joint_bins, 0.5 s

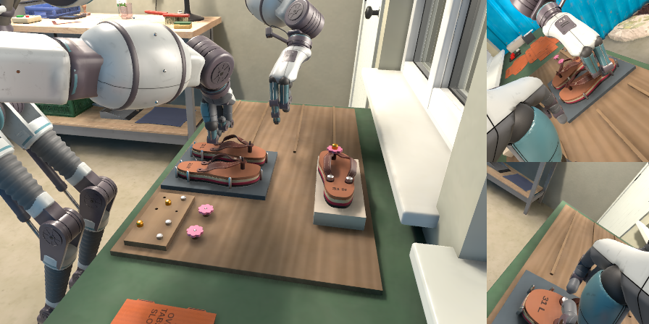R joints 102 49 -90 111 -85 50 146, 612 -65 60, 0 -1 -100, 3 100 -1, 3, tips 24 41 133, 27 75 135, 9 54 89. L joints 117 38 -102 86 123 -54 -64, 752 67 101, 1 -1 -100, 13 99 -1, 47, tips 21 -12 154, 21 -104 155, 9 -54 93. Torso joints 413. Base. Camera 880 -910 464, -21 86 -47, 97 23 0

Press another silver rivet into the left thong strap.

131 159 133 135 141 130 123 16 128 126 129 128 130 129 128 128 129 127 128 128 127 128 128 127 102 128 128 128 128 128 128 128 128 128 129 128 128 128
